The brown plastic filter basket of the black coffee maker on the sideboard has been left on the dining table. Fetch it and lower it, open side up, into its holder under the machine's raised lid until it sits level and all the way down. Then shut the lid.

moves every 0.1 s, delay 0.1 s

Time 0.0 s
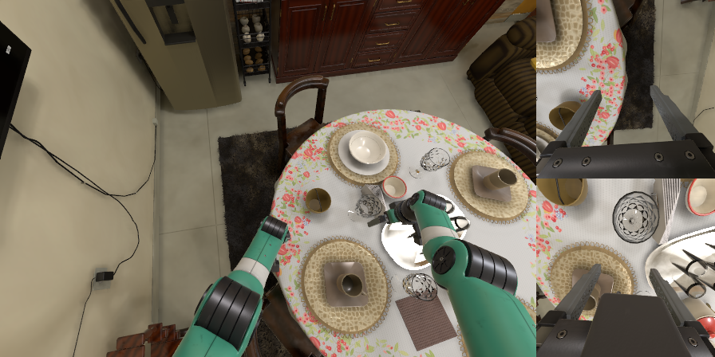C569 R603706290500600500599500517080e585602251 L505707273500600500401500483080e487600236 E491569

hold
R501500502501500500500 L501500505501498498500
R503499507503500499500 L502501512504494495500
R504499511505500498500 L503498524506488492500
R505499515506500497500 L504492535509484490500
R504500516507499497500 L505486542509482489500e484512496
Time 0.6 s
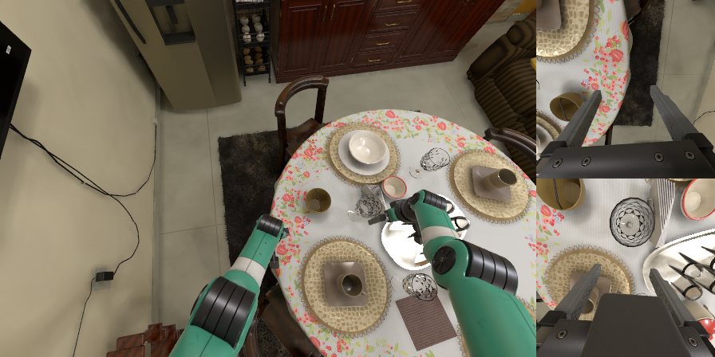C569 R604706294502600505599497517080e585602251 L506706280507600506404509472080e484601236 E491569

R503501514507499497500e492517489 L503482540509483489500
R501501512506499497500e489524482 L502481537508483489500e484517490
R498501511507498496500 L499477539509480487500
R496501514510497495500 L496476541510475483500
R490501514512496495500 L490486532510472480500
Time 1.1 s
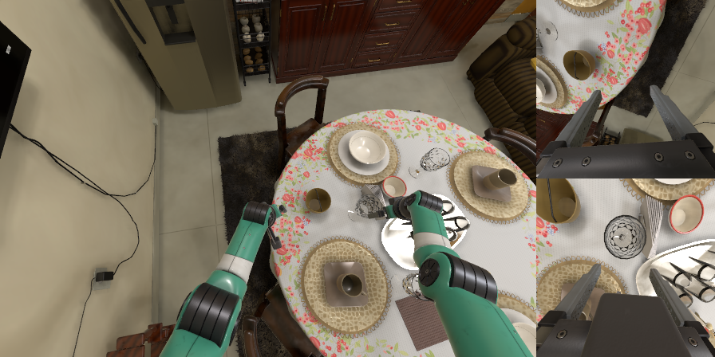C569 R604706300507599516598490519080e580611244 L506697297521595524420531448080e477608232 E491569

R484501513513495495500 L483501518509470478500
R476499509514494495500 L477514504509470477500
R471496505514493495500 L473518496509469477500
R465492499514492495500 L471516492509469478500
R462489495513491496500 L471512491509469478500
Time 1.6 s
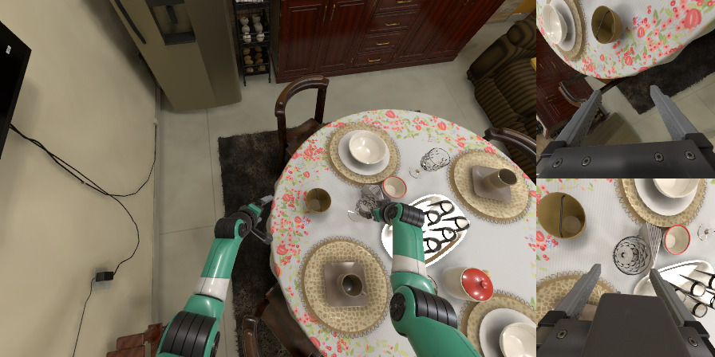C569 R596706303511594534595480524080e572621232 L498700301534582546460557428080e469618222 E491569

R460486490512490496500 L470507489509469479500
R459484487511490497500 L469505486509468479500
R460482484511490498500 L468502484508467480500
R461480483510490499500 L467500482507467480500
R462479481510490499500 L467498481507467480500
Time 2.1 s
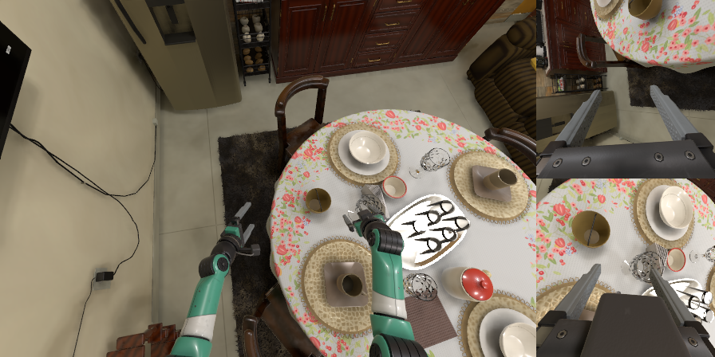C569 R577698297509585552589470534080e561630207 L483702295527563573522570432080e462628200 E491569

R463478480509490499500 L466497479507467481500
R465477478508490499500 L465496478506467481500
R467475477507490500500 L465495477505467481500
R468474476507490500500 L464495476505467481500
R469474475507490500500 L463494475504466481500
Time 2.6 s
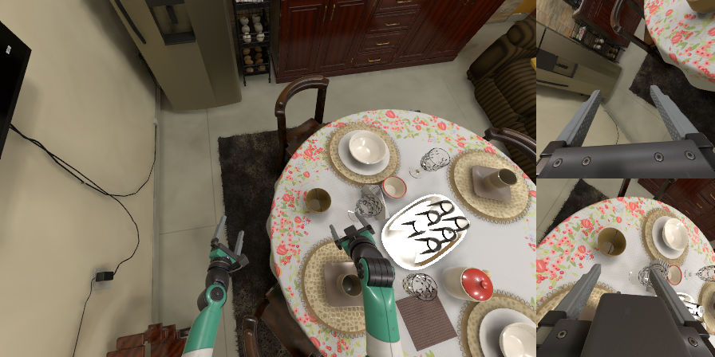C569 R563689288503579562584464541080e559630192 L469701286506551586565563458080e462630187 E491569

R470473474507490500500 L463494474504466481500
R472472474507490501500 L463494474503466481500
R474470473506489501500 L464494474503466481500
R475469473506489501500 L464494473503466481500
R476468473506489501500 L465494472503466481500
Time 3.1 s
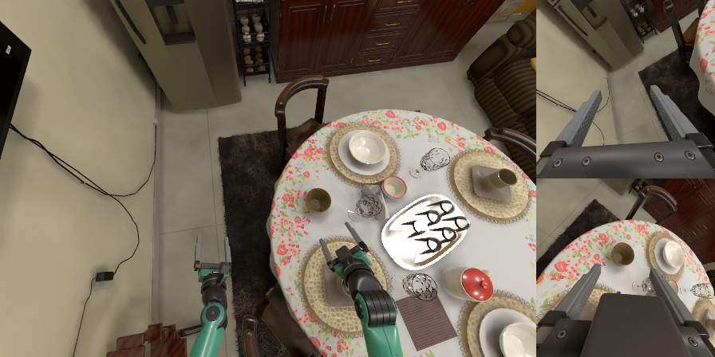C569 R551676276493572569577460550080e562627175 L453698274476549584591541502080e460630176 E491569

R477468472506490502500 L466494472502466481500
R479467472506490502500 L468494472502465482500
R481467473505490502500 L470494471501465482500
R483470476504491501500 L473494471501467482500
R486473479504492501500 L476494472501469483500
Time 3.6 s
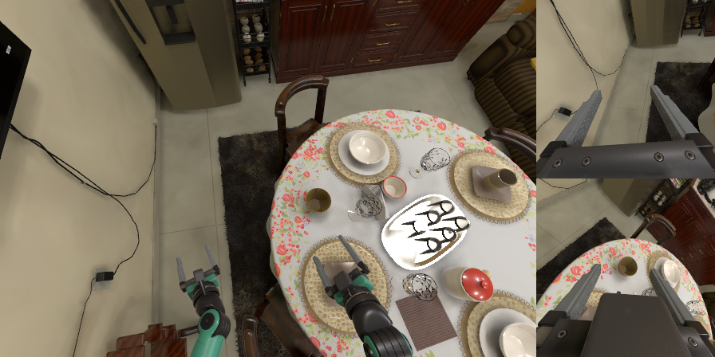C569 R542662264480566573570457558080e568621162 L439696262452557566585514550080e459630170 E491569

R489479483503494501500 L481495477501474487500
R493484488502495501500 L487496483501480491500
R495491493 L492498490500488495500
hold
hold
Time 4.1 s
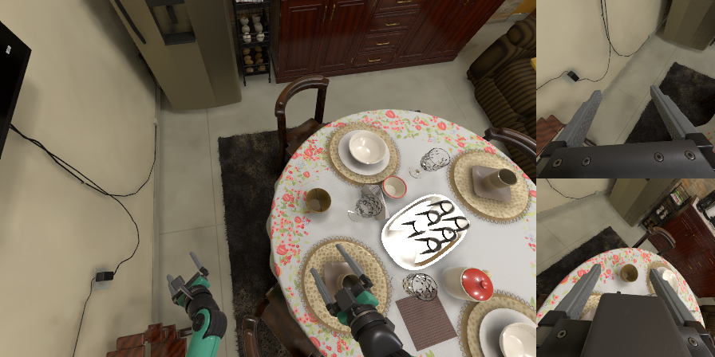C569 R538654258474563573565456562080e574616156 L432694253443566550566500575080e459629168 E491569

hold
hold
B502496494
B506488483
R501500501501500500500 B512479470
B516470457
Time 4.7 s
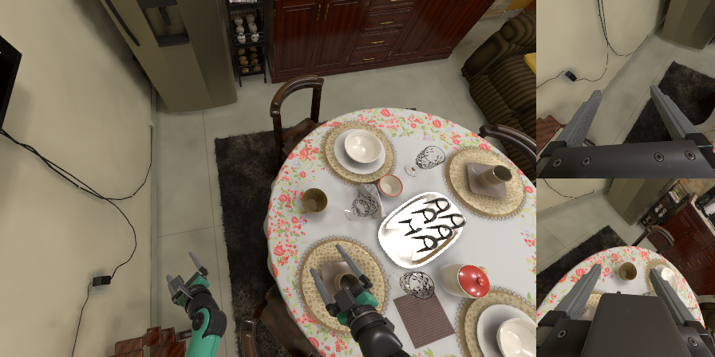C569 R538654258474563573565456562080e574616156 L432694253443566549566501575080e458629167 E491569

B520461446
B522454436
B525449429
B526446424
L501500500 B527443421
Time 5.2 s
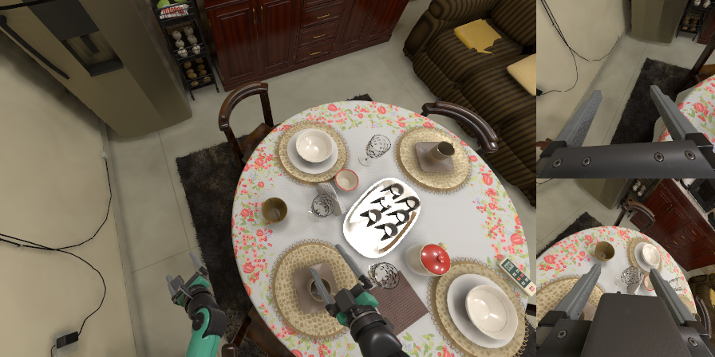C569 R538654258474563573565455561080e573616155 L432694253443566549566501575080e457629164 E491569

B526443421
B526445423
R500500499 B525448428
B523453434
B520460443
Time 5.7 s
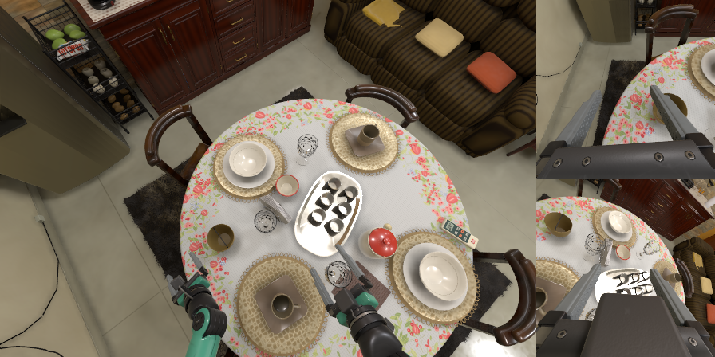C569 R538654258474563573565455561080e573616155 L432694253443566549566501575080e457629165 E491569

B516468454
B512476466
B508485479
B503494491
hold
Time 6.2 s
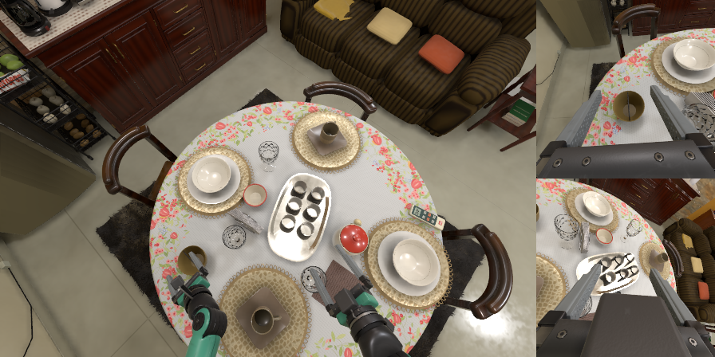C569 R538654258474563573565455561080e575616155 L433694253443566549566501575080e458629168 E491569

hold
hold
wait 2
R500502500 L500502500
R500507500e500507500 L500507500e500507500
R500515500e500516500 L500515500e500516500
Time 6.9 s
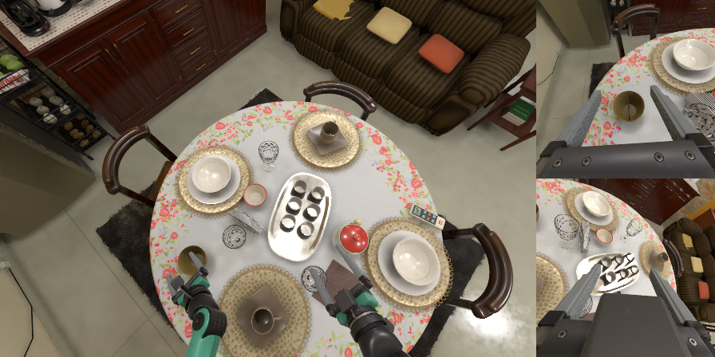C569 R538654258474563573565455561080e575616156 L432694253443566549566501575080e459629168 E491569

R500524500e500524500 L500523500e500524500
R500530500e500526500 L500530500e500527501
R500532500e500526500 L500532500e500527502
R500530500e500526500 L500530500e500526502
R500526500e500525500 L500526500e500526501
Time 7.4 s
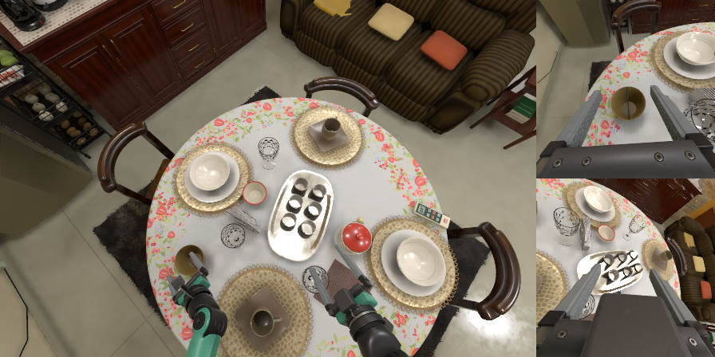C569 R538656258474563573565455561080e575617156 L432696253443566549566501575080e459631169 E491569

R500525500e500525500 L500525500e500525500
R500524500e500525500 L500524500e500525500
R500525500e500525500 L500525500e500525500
R500524500e500525500 L500524500e500525500
R500524500e500525500 L500524500e500525500
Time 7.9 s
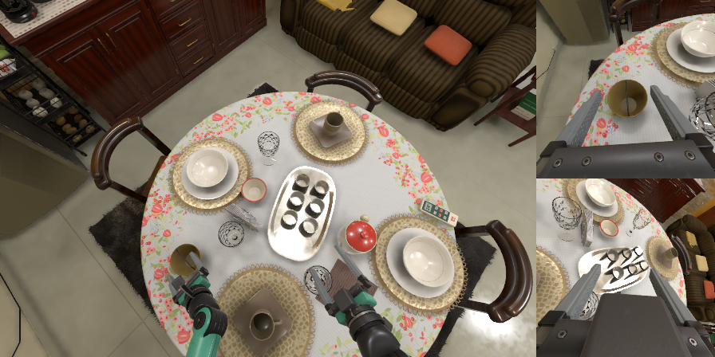C569 R538656258474563573565455561080e575617156 L432696253443566549566501575080e459631169 E491569

R500523500e500525500 L500523500e500525499
R500520500e500525500 L500520500e500525498
R500513500e500520500 L500513500e500519498
L500506500
hold
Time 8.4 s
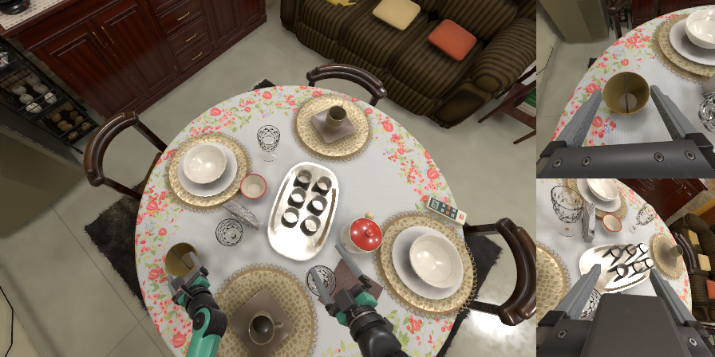C569 R538655258474563573565455561080e575616156 L432694253443566549566501575080e459629168 E491569

hold
L498507502500500500496
L495514505
L491524508
L489529511500500500496
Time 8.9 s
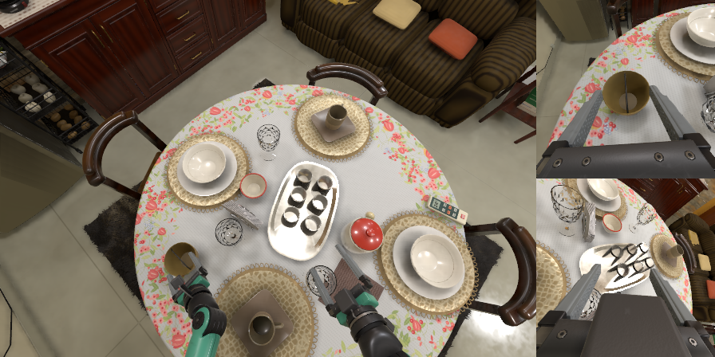C569 R538654258474563573565455561080e575616156 L432696254443566549566501575076e459630169 E491569

L488530511
L488526511500500499496
L488522511
L488518511500500500496
L489515511
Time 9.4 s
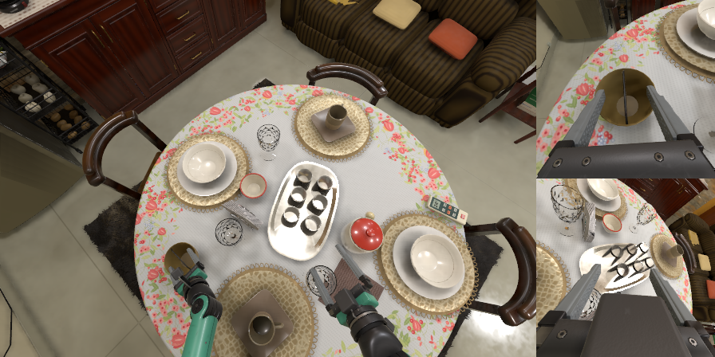C569 R538654258474563573565455561080e575616156 L426707258443566549566500575068e461630179 E491569

L490512509500500500496
L493508505
L497504502500500500496
hold
L500500500500500500496
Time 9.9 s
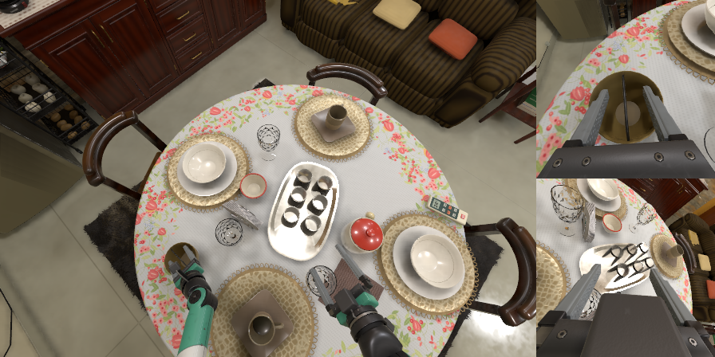C569 R538654258474563573565455561080e575616156 L423712262443566549566500575056e461630187 E491569

hold
L500500500500500500496
hold
L500500500500500500496
hold
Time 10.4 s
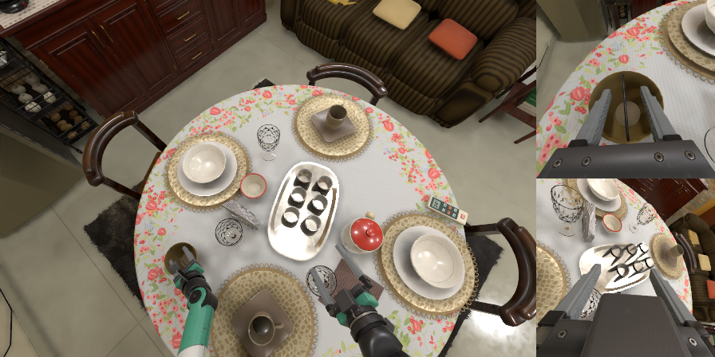C569 R538654258474563573565455561080e575616156 L423712262443566549566500575048e461630187 E491569

L500500500500500500496
hold
L500500500500500500496
hold
L500500500500500500496
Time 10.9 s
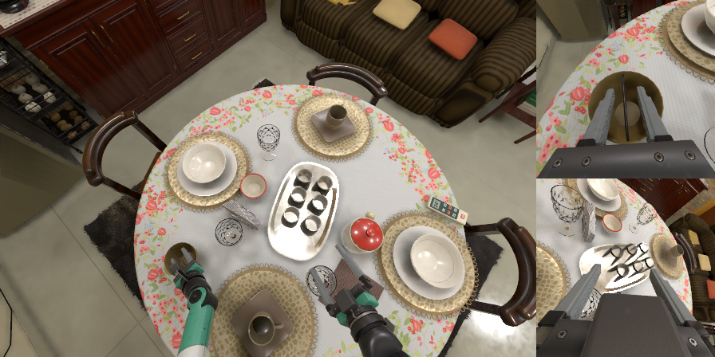C569 R538654258474563573565455561080e575616156 L423712262443566549566500575036e461630187 E491569

hold
L500500500500500500496
hold
L500500500500500500496
hold
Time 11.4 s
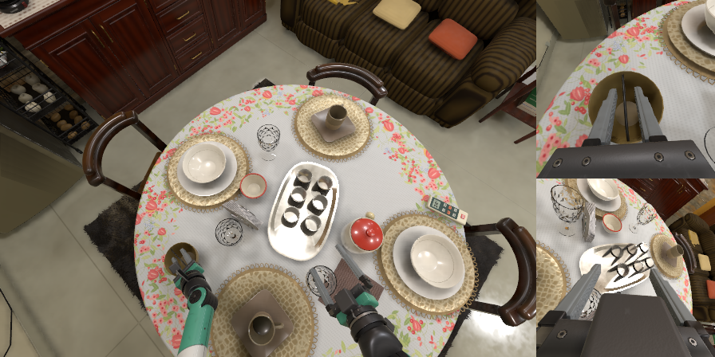C569 R538654258474563573565455561080e575616156 L423712262443566549566500575024e461630187 E491569

L500500500500500500496
hold
L500500500500500500496
hold
L500500500500500500496
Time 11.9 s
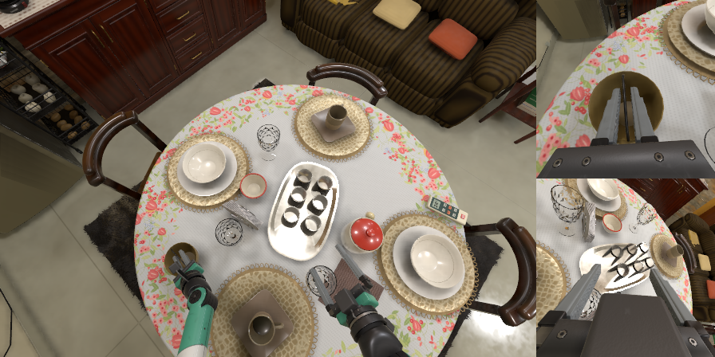C569 R538654258474563573565455561080e575616156 L423712262443566549566500575016e461630187 E491569

hold
L500500500500500500497
hold
L500500500500500500497
hold
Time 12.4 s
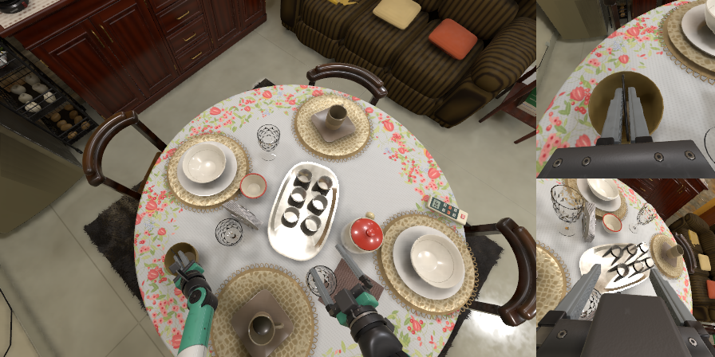C569 R538654258474563573565455561080e575616156 L423712262443566549566500575008e461630187 E491569

hold
hold
L500492500500500500497
L500482500
L500469500
L500460500501500500506
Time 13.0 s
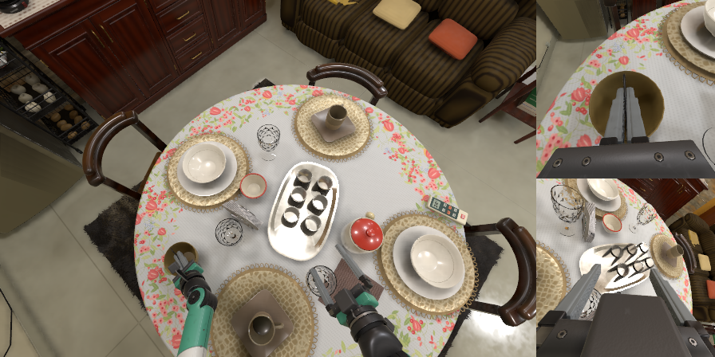C569 R538654258474563573565455561080e575616156 L423709262443566549566500575003e461630182 E491569

L500449500
L499441500
L498435501
L498433502
L497433503
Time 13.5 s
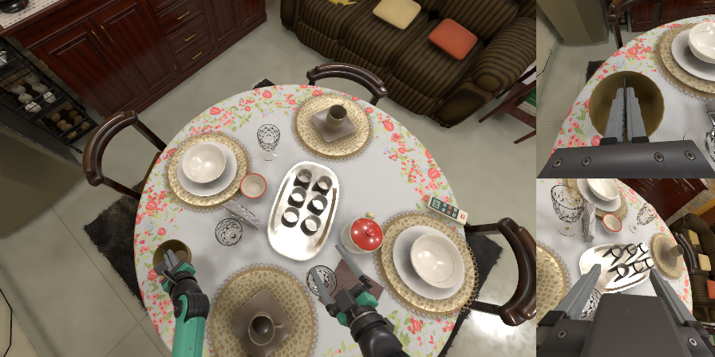C569 R538654258474563573565455561080e575616156 L423688262443566550566499575003e461630173 E491569

L496434504
L495434505
L495434505
L495437505
L495442505
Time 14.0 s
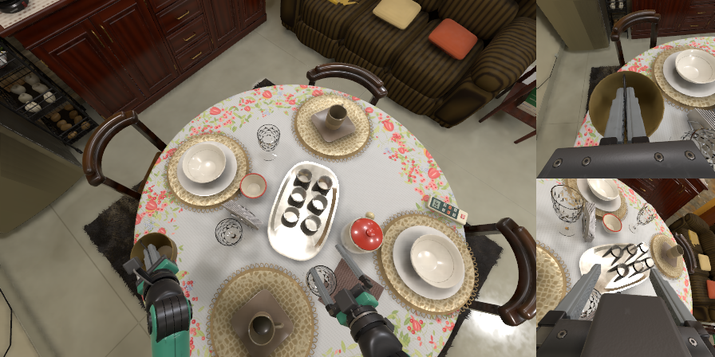C569 R538654258474563573565455561080e575616156 L421659263444566550566499575003e462630174 E491569

L496453504
L497466502
L498481501
hold
hold
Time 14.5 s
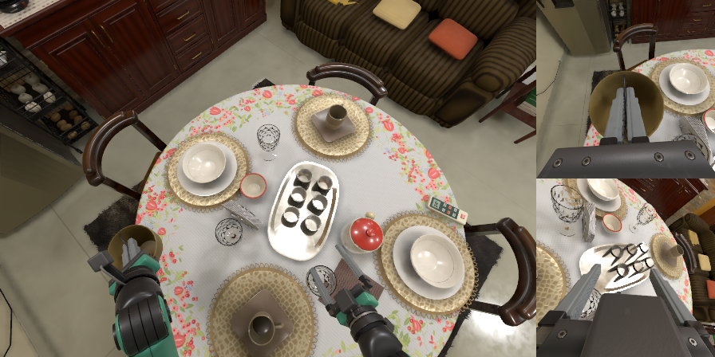C569 R538654258474563573565455561080e575616156 L420640265443566550566499575003e461630184 E491569

hold
hold
R500499500 L500498500
R500494500e500494500 L500494500e500494501
R500488500e500487500 L500487500e500488501
R500480500e500480500 L500481500e500480500
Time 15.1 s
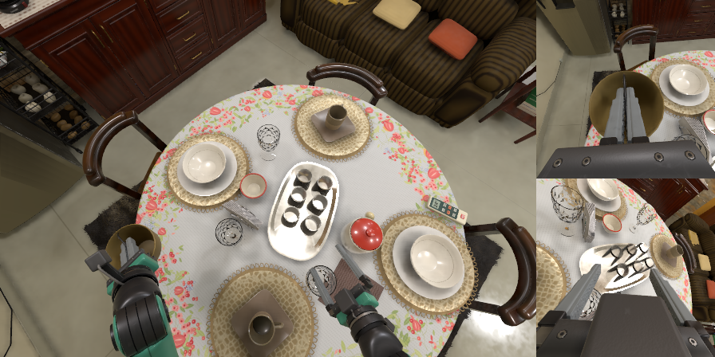C569 R538654258474563573565455561080e575616156 L420639265443565550566500575003e461630184 E491569

R500474500e500476500 L500475500e500476502
R500468500e500475500 L500469500e500474505
R500470500e500475500 L500469500e500474504
R500473500e500475500 L500472500e500475502
R500476500e500475500 L500476500e500475500
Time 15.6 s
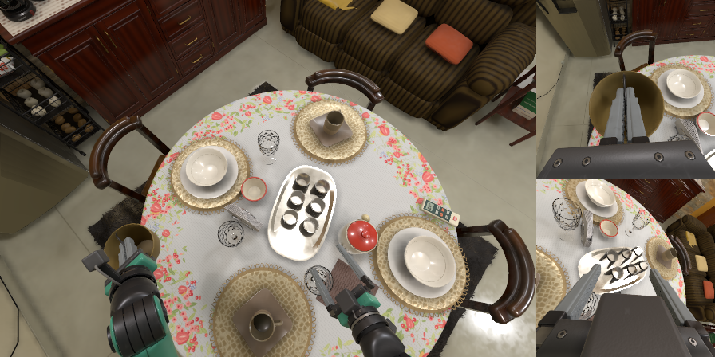C569 R538652258474563573565455561080e575617156 L420637265443565550566500575003e461631185 E491569

R500476500e500475500 L500476500e500475500
R500475500e500475500 L500475500e500475500
R500476500e500475500 L500476500e500475500
R500475500e500475500 L500475500e500475500
R500476500e500475500 L500476500e500475500
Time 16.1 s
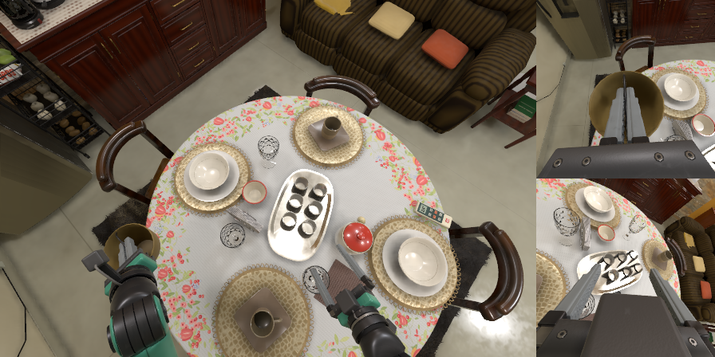C569 R538652258474563573565455561080e575617156 L420638265443565550566500575003e461631185 E491569

R500475500e500475500 L500475500e500475500
R500475500e500475500 L500475500e500475500
R500475500e500475500 L500475500e500475500
R500476500e500475500 L500475500e500475500
R500476500e500475500 L500476500e500475500
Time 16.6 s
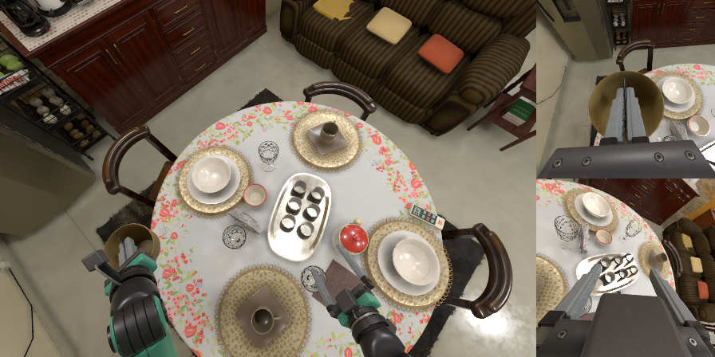C569 R538652258474563573565455561080e575617156 L420637265443565550566500575003e461631185 E491569

R500478500e500475500 L500478500e500475498
R500483500e500476500 L500484500e500476496
R500491500e500484500 L500491500e500484496
hold
hold
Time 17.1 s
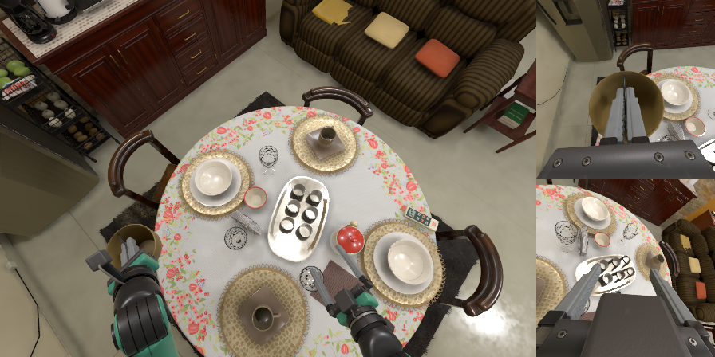C569 R538655258474563573565455561080e575616156 L420640265443566550566500575003e461630184 E491569

hold
E505497
E525485
E557467
E591447
E616433
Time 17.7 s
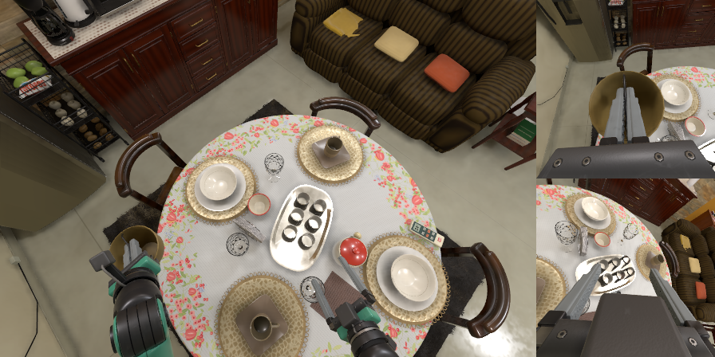C566 R539655254480563575570455556080e568617149 L422640271448565554572500570003e456631187 E495566

E626427
E618432
E592446
E557467
hold
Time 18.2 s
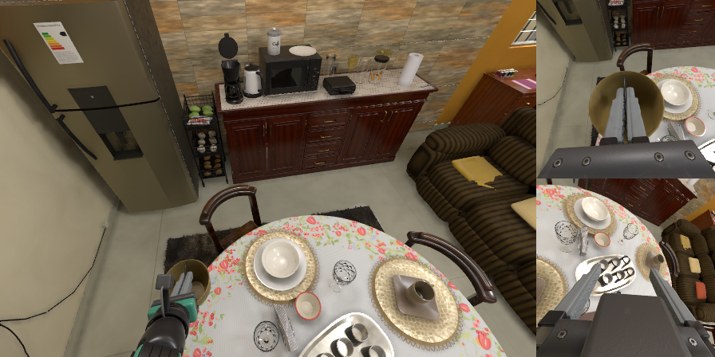C545 R542661223528563573589455504080e503622122 L457646306490565575599500514003e435637218 E532545

hold
hold
hold
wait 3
B503502500
B507505501
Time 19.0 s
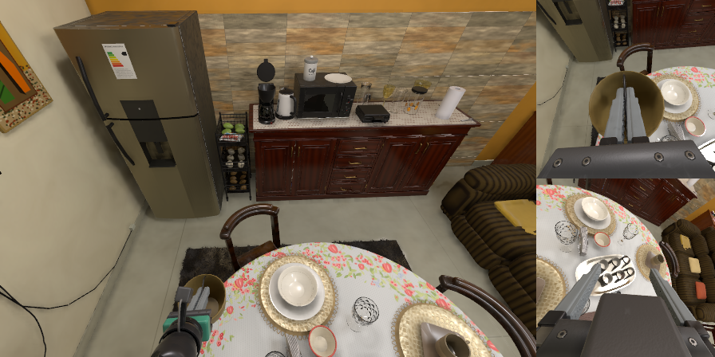C543 R541661221533563571590455498080e496623121 L462646308494565575600500508003e434637221 E535543

B513509501
B518513501
B524516501
B529519501
B533522501
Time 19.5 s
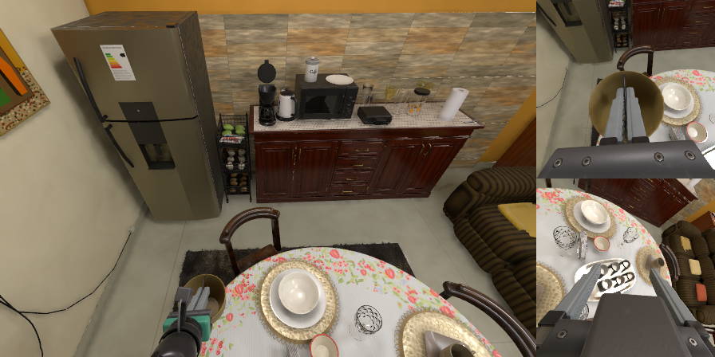C543 R541661220533563571590455498080e496623123 L462646308494565575600500508003e434637223 E535543

B537526502
B541529502
B545531502
B549533502
B552535502
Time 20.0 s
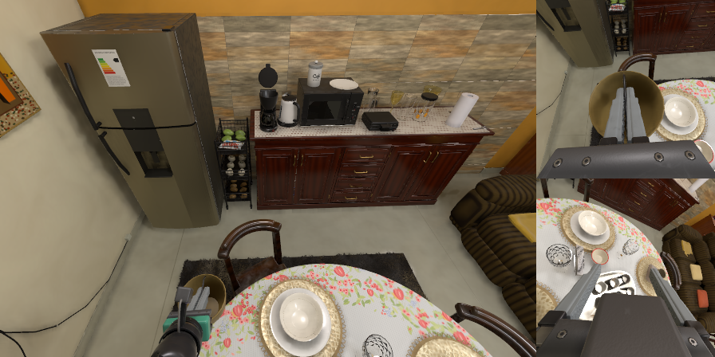C543 R541661221533563571590455498080e496623121 L462646308494565575600500508003e434637221 E535543

B555538502
B557539503
B559541503
B561541503
B563542503
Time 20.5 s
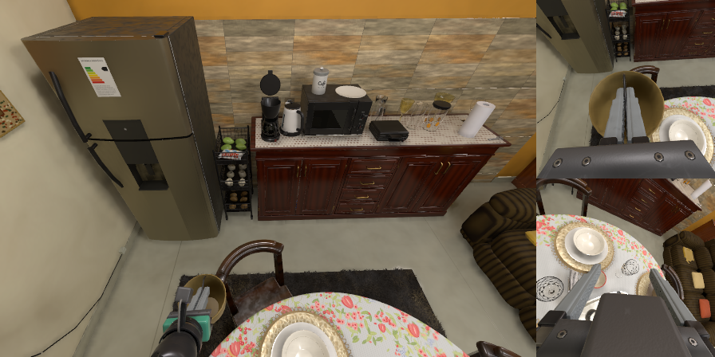C543 R541661221533563571590455498080e496623125 L462646308494565575600500508003e434637225 E535543

B563543503
B563544503
B563543502
B562542502
B561542503
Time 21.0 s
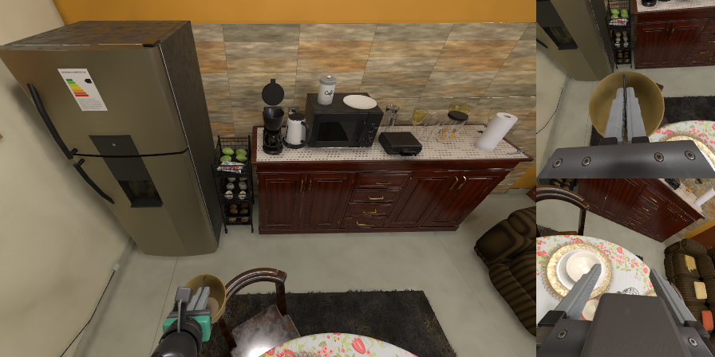C543 R541661221533563571590455498080e496623125 L462646308494565575600500508003e434637225 E535543

B560541503
B558540503
B556538502
B553536502
B550534502
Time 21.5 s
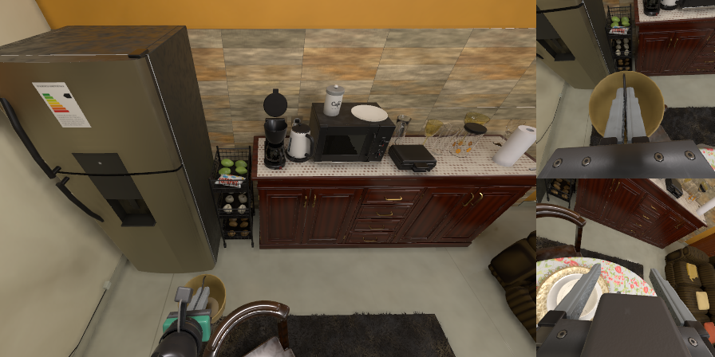C543 R541661221533563571590455498080e496623121 L462646308494565575600500508003e434637221 E535543

B546531503
B542529502
B538526502
B534523501
B530520501
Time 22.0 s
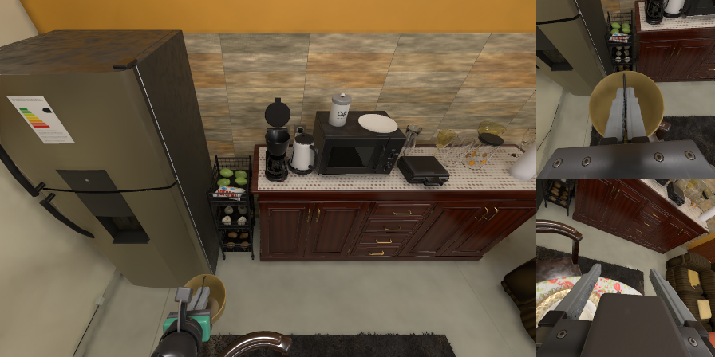C543 R541661221533563571590455498080e496623123 L462646308494565575600500508003e435637223 E535543

B525517501
B519513501
B514510501
B509506501
B505503500
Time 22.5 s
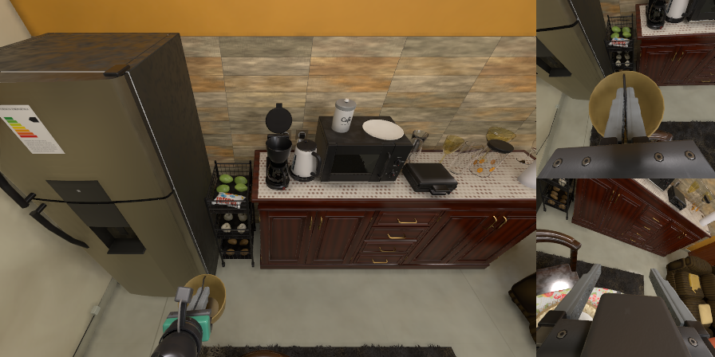C543 R541661221533563571590455498080e496623121 L462646308494565575600500508003e434637221 E535543

B503502500
B506504500
B512508500
B518511500
B523515501
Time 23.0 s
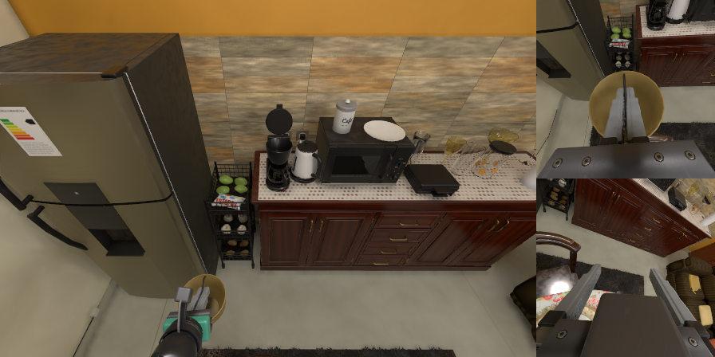C543 R541661220533563571590455498080e496623121 L462646308494565575600500508003e434637221 E535543

B528518501
B533521501
B538523501
B542526502
B546529502
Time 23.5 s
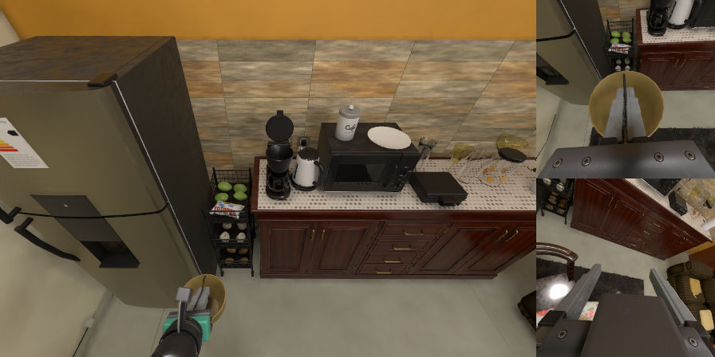C543 R541661220533563571590455498080e496623121 L462646308494565575600500508003e434637221 E535543

B550531501
B553533501
B556535502
B558537502
B560538502
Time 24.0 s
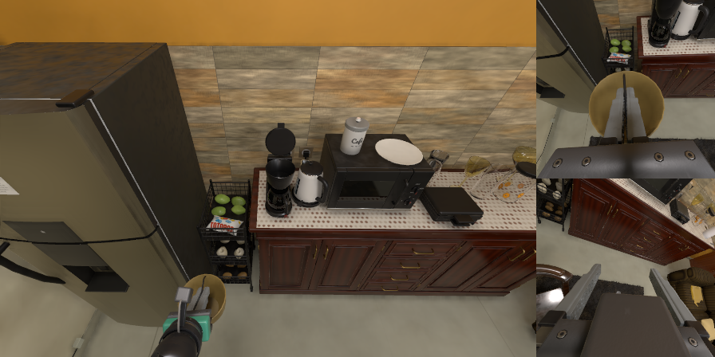C543 R541661221533563571590455498080e496623121 L462646308494565575600500508003e434637221 E535543

B562539502
B564540502
B565540502
B565540502
B564541502
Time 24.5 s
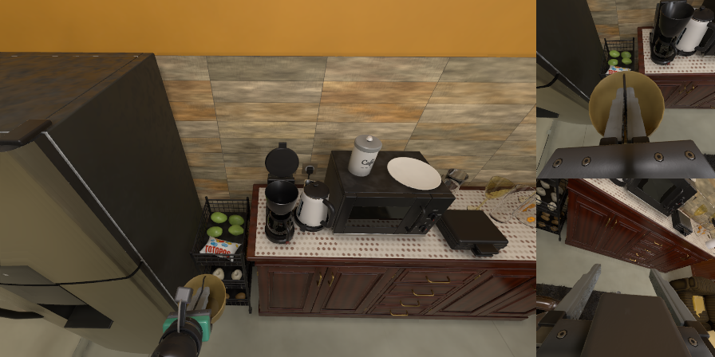C543 R541661221533563571590455498080e497623125 L462646308494565575600500508003e435637225 E535543

B564541502
B563540502
B562538502
B559537502
B557536502
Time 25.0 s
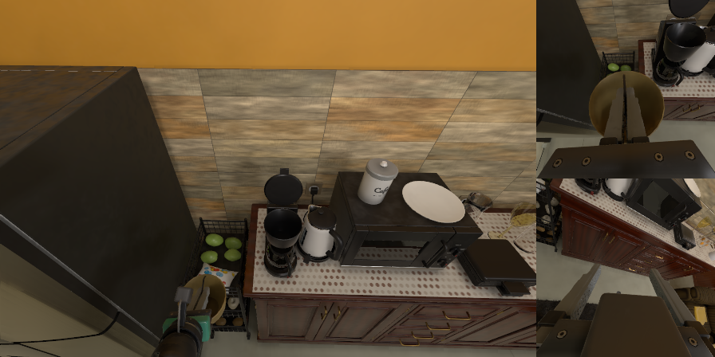C543 R541661221533563571590455498080e496623121 L462646308494565575600500508003e434637221 E535543

B554534501
B552532501
B548530501
B544528502
B540525502
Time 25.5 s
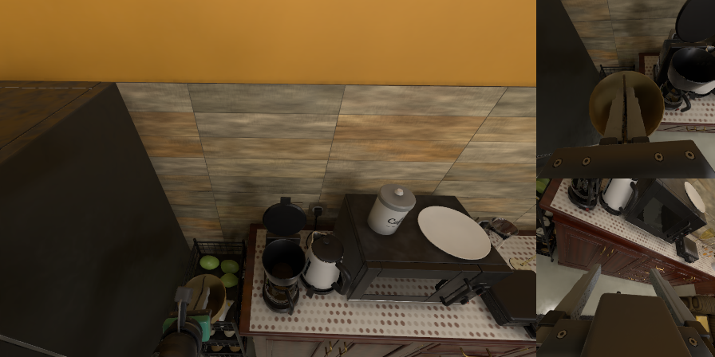C543 R541661221533563571590455498080e496623121 L462646308494565575600500508003e434637221 E535543

B535522501
B531519501
B526516501
B521513501
B515510500
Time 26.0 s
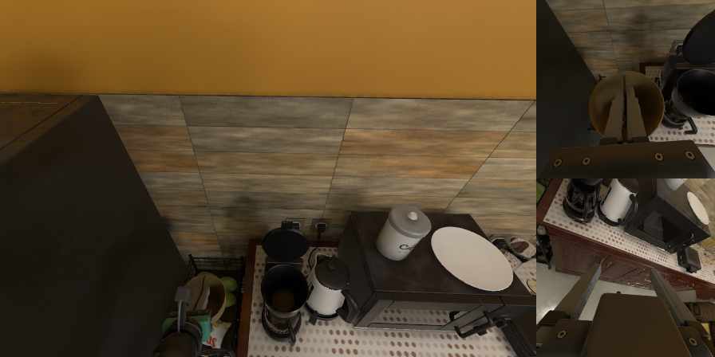C543 R541661221533563571590455498080e496623122 L462646308494565575600500508003e435637222 E535543

B510507500
hold
hold
hold
L508500502
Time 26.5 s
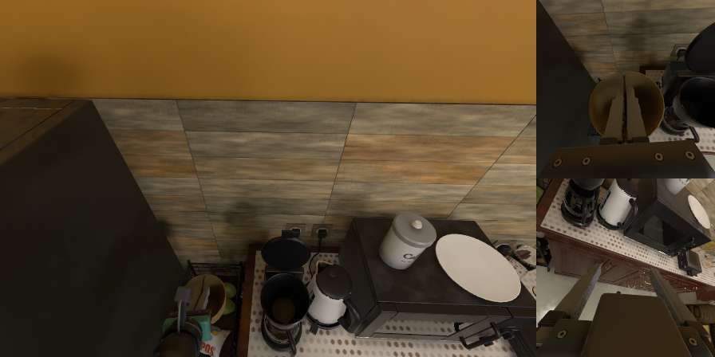C543 R541661221533563571590455498080e496623121 L462646308494565575600500508003e434637221 E535543

L518501504500501500500
L534502507500502500500
L546502509500504500500
L556502510500504500500
L561503511500505500500
